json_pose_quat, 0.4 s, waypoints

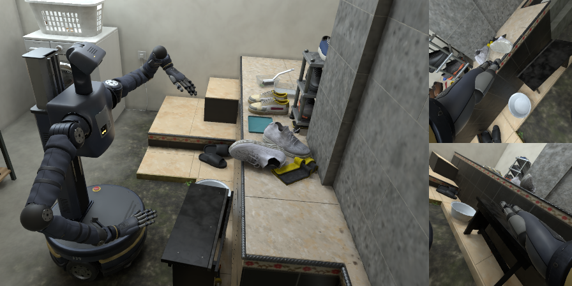R 325 -219 427, 35 46 -82, 60 56 57, 29, tips 56 104 74, 26 143 97, 5 153 102, -18 145 98, -40 123 85. L 397 285 897, 2 -4 -100, -94 34 -3, 29, tips 55 -104 74, 27 -143 97, 4 -153 102, -17 -142 101, -40 -122 85. Base. Camera 713 -1231 1564, -6 85 -53, 99 10 6
{"right": {"position": [0.325, -0.219, 0.427], "rotation": [0.079, 0.365, 0.880, 0.293], "gripper": 0.029, "thumb": [0.056, 0.104, 0.074], "index": [0.026, 0.143, 0.097], "middle": [0.005, 0.153, 0.102], "ring": [-0.018, 0.145, 0.098], "little": [-0.040, 0.123, 0.085]}, "left": {"position": [0.397, 0.285, 0.897], "rotation": [0.005, 0.576, -0.817, 0.022], "gripper": 0.029, "thumb": [0.055, -0.104, 0.074], "index": [0.027, -0.143, 0.097], "middle": [0.004, -0.153, 0.102], "ring": [-0.017, -0.142, 0.101], "little": [-0.040, -0.122, 0.085]}, "base": [0.000, 0.000, 0.000]}

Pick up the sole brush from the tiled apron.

{"right": {"position": [0.332, -0.258, 0.433], "rotation": [0.129, 0.386, 0.864, 0.296], "thumb": [0.055, 0.104, 0.074], "middle": [0.005, 0.154, 0.102], "ring": [-0.018, 0.144, 0.098], "little": [-0.040, 0.122, 0.085]}, "left": {"position": [0.398, 0.285, 0.897], "rotation": [0.003, 0.569, -0.822, 0.021], "gripper": 0.028, "index": [0.027, -0.142, 0.098], "middle": [0.004, -0.153, 0.103], "ring": [-0.018, -0.145, 0.097], "little": [-0.040, -0.124, 0.084]}}
